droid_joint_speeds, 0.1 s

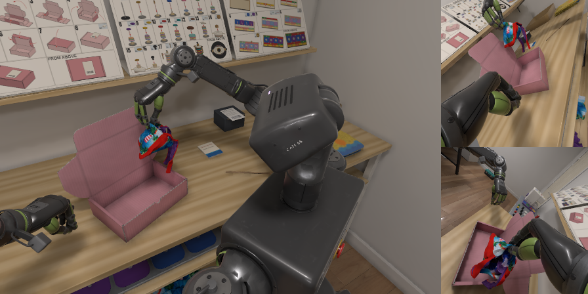R joints 98 32 -63 78 107 -79 -20, 525 -67 1043, 5 14 -99, 31 94 15, 0, tips 14 40 125, 19 53 126, 3 48 126, -12 46 122, -28 49 110. L joints 79 69 -69 97 124 -60 -46, 484 244 903, 11 -26 -96, -37 88 -29, 0, tips 14 -40 124, 22 -49 125, 4 -51 125, -13 -51 121, -27 -53 109. Torso joints 264. Base. Camera -79 387 1466, 49 -66 -57, -80 -61 2

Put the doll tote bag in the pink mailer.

[0.02, -0.45, -0.03, -0.34, 0.17, -0.02, -0.42, 1.00, 0.000, 0.000, 0.000, 0.000, 0.000, 0.000, 0.000, 0.000, 0.000, 0.000, 0.000, 0.000, 0.000, 0.000, 0.000, 0.01, 0.00, 0.00, 0.00, 0.00, -0.01, 0.01, 1.00, 0.000, 0.000, 0.000, 0.000, 0.000, 0.000, 0.000, 0.000, 0.000, 0.000, 0.000, 0.000, 0.000, 0.000, 0.000, -0.004, 0.000, 0.000, 0.00]
